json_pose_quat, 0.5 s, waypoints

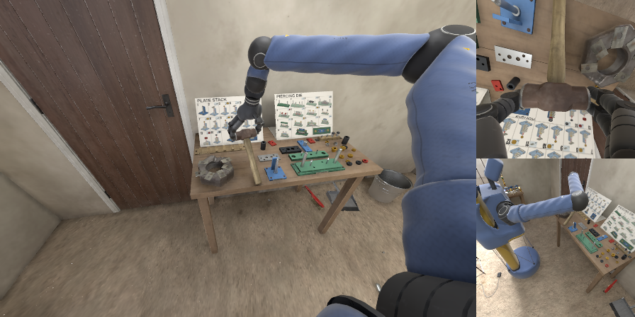R 809 -227 990, 29 5 -95, -12 99 2, 109, tips 0 -67 176, 15 65 178, -15 65 178. Base. Head -14 38. Camera 141 -27 1382, 76 -19 -62, -24 -97 0
{"arm": {"position": [0.809, -0.227, 0.990], "rotation": [0.149, -0.058, 0.987, 0.017], "gripper": 0.109, "thumb": [0.000, -0.067, 0.176], "index": [0.015, 0.065, 0.178], "middle": [-0.015, 0.065, 0.178]}, "base": [0.000, 0.000, 0.000], "head": [-0.243, 0.663]}

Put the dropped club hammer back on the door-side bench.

{"arm": {"position": [0.845, -0.246, 0.950], "rotation": [0.046, 0.002, 0.999, 0.006], "gripper": 0.095, "thumb": [0.000, -0.037, 0.176], "index": [0.015, 0.041, 0.178], "middle": [-0.015, 0.039, 0.178]}}
